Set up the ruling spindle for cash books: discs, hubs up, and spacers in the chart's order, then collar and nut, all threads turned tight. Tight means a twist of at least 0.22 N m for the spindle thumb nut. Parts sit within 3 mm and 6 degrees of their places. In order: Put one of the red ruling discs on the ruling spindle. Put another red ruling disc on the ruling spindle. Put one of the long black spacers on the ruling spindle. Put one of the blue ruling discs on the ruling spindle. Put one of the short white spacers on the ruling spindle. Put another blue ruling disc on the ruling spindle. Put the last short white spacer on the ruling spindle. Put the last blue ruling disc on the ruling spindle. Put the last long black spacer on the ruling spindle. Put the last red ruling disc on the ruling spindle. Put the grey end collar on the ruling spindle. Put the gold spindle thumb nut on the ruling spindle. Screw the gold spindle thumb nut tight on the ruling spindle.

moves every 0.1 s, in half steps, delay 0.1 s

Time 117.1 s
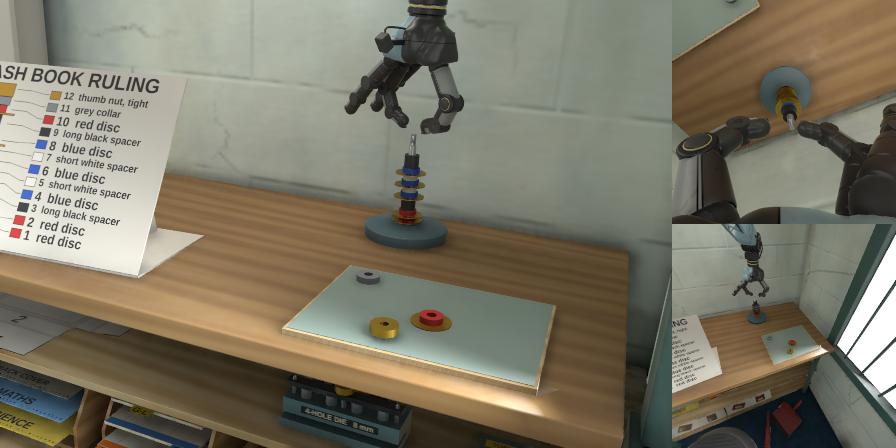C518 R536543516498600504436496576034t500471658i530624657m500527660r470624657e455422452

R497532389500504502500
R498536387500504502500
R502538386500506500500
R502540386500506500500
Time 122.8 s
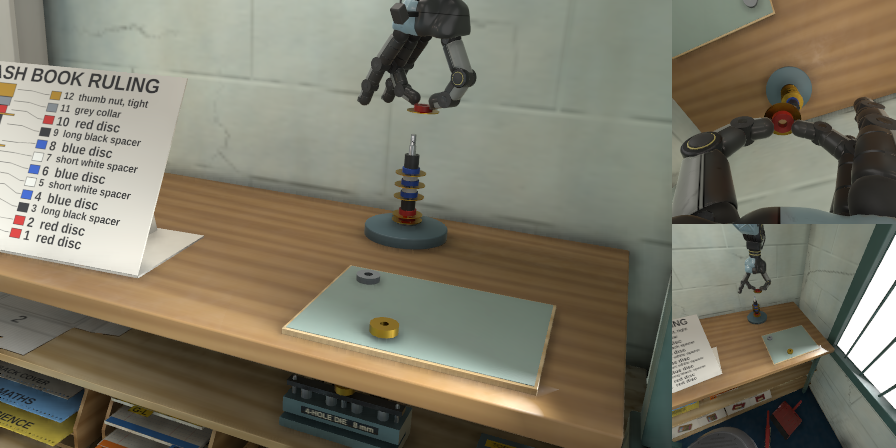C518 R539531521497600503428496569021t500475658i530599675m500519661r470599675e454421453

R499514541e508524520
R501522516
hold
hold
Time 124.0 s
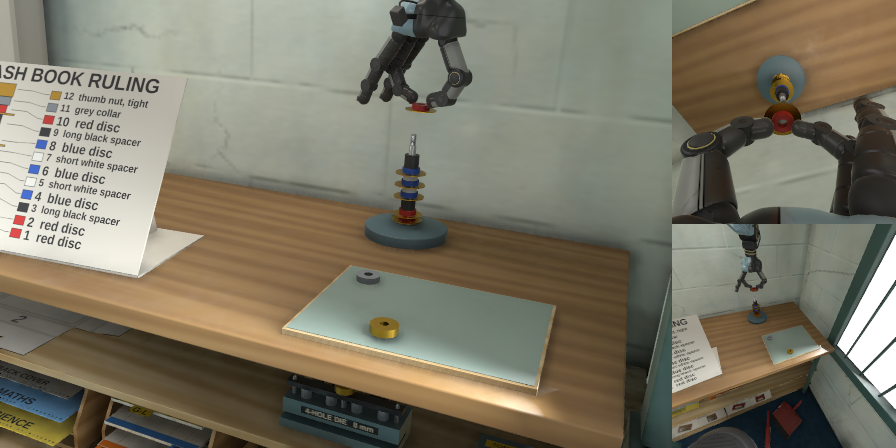C518 R539533528497600503427496568021t500475658i530599675m500519661r470599675e456426459

R488546491
R491540492
R493532496
R498520498
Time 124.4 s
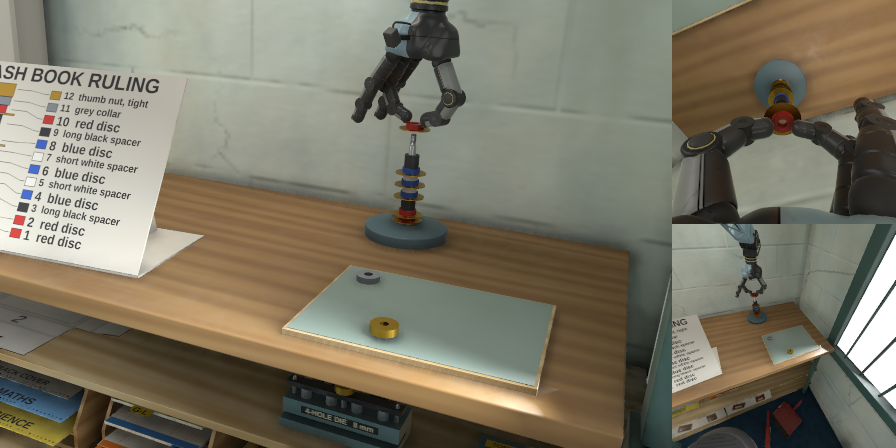C518 R537542527497600503427496568021t500475658i530599675m500519661r470599675e456427458

R500518500
R500522500
R500528500
R500530500
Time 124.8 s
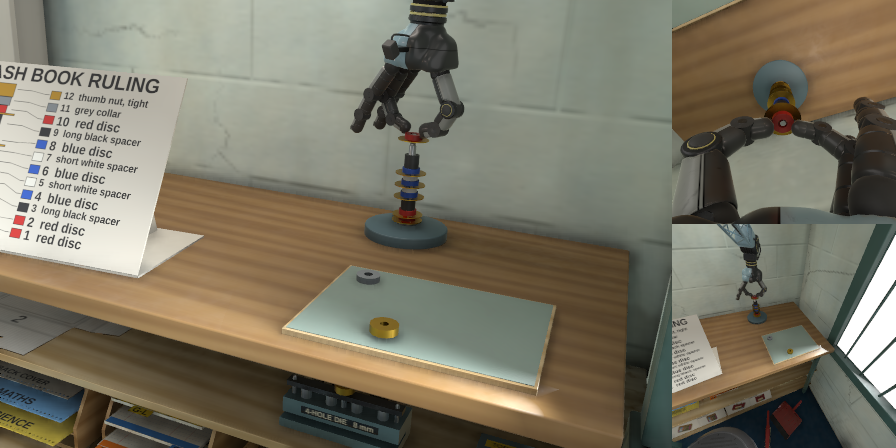C518 R537546527497600503427496568021t500475658i530599675m500519661r470599675e457429458

R500526500
R500520500
R498514500
Rt500504498m500493497
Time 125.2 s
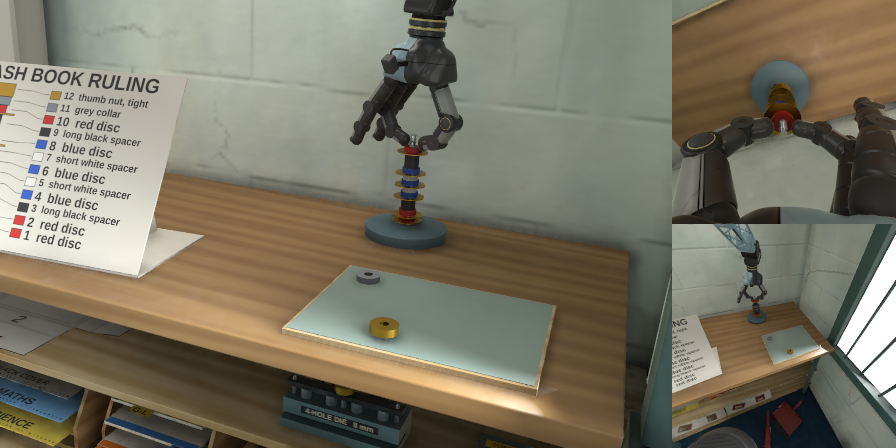C518 R537551527497600503427495568021t500475658i530599675m500519661r470599675e458432459

R500502500t500501499m500498499
Rt500499500m500501500
hold
Rt500498500m500502500
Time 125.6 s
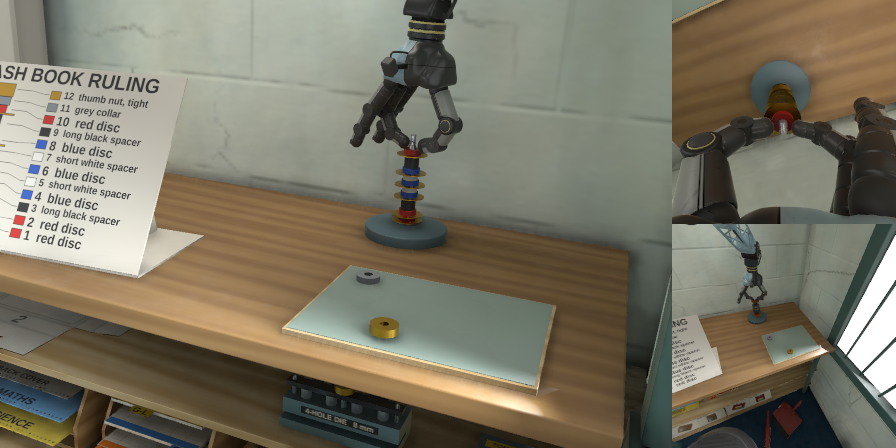C518 R537552527497600503427496568022t500475658i530599675m500520661r470599675e459432459

Rt500497500i500508495m500504500r500508495
Rt500497500i500514491m500505500r500514491
Rt500499500i500519487r500515490
Ri500515489r500515489
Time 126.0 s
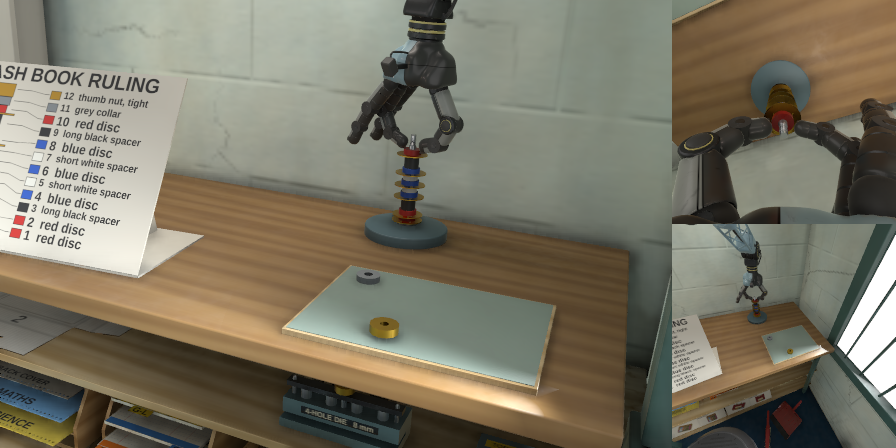C518 R537552527497600503427496568028t500473658i530608669m500524661r470608669e459432459

Ri500512491r500513490
Ri500507494m500500499
Ri500504496r500505496
Ri500501499
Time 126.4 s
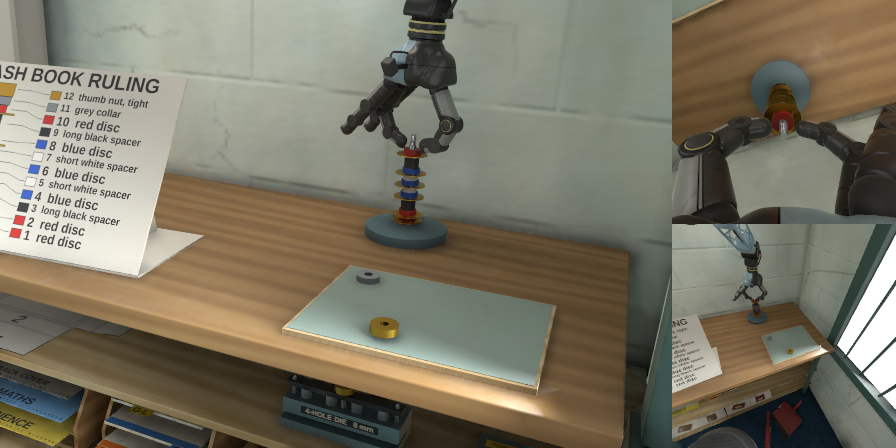C518 R537552527497600503427496568029t500473658i530623659m500525660r470623659e459432459

Ri500505496r500501499
Ri500505496r500501499
hold
R500490500t500499500m500502500
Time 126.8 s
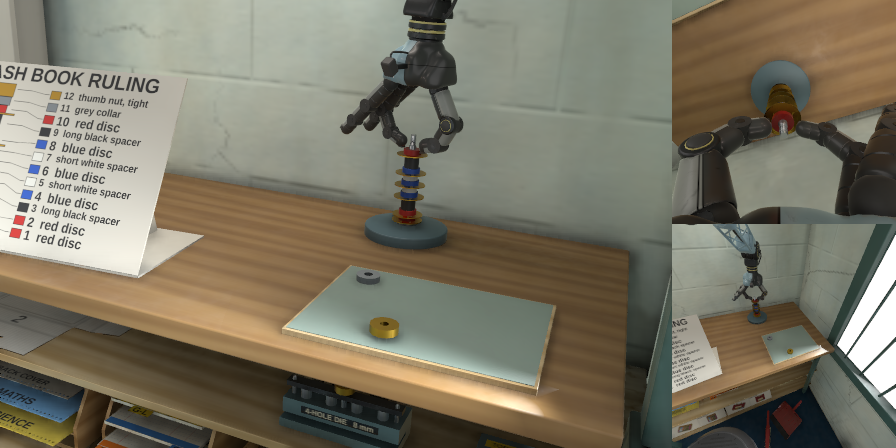C518 R537552527497600503427496568029t500473658i530625657m500525660r470624657e459432459

R500472500
R497456493t500497500m500503500
R494450482t500496500m500503500
R488468463
